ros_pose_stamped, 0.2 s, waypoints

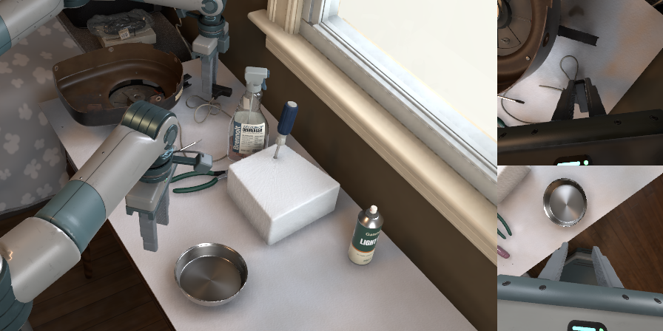R 595 71 222, 0 7 -100, 0 -100 -7, 50. L 514 726 59, 1 -1 -100, 12 99 -1, 20. Camera 874 -691 1160, -12 72 -69, 97 23 7
right_pose: {position: {x: 0.5945, y: 0.0709, z: 0.2217}, orientation: {x: -0.999, y: 0.000, z: 0.000, w: 0.035}}
right_gripper: {position: 0.0500}
left_pose: {position: {x: 0.5145, y: 0.7262, z: 0.0586}, orientation: {x: 0.062, y: 0.998, z: -0.004, w: 0.008}}
left_gripper: {position: 0.0204}

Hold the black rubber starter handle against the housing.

right_pose: {position: {x: 0.5850, y: 0.1119, z: 0.2075}, orientation: {x: -0.995, y: 0.000, z: 0.000, w: 0.098}}
right_gripper: {position: 0.0400}
left_pose: {position: {x: 0.5148, y: 0.6911, z: 0.0730}, orientation: {x: 0.162, y: 0.986, z: -0.023, w: 0.022}}
left_gripper: {position: 0.0000}
